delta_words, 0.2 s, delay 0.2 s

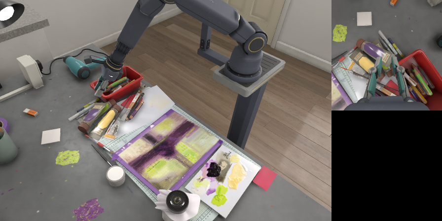R -269 691 809, -53 84 -9, -22 -4 97, 25. Camera 1571, 0 71 71, 100 0 0

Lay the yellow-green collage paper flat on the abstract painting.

R left 22 down 2 near 80 tipnear 1 cw 17 tipleft 4
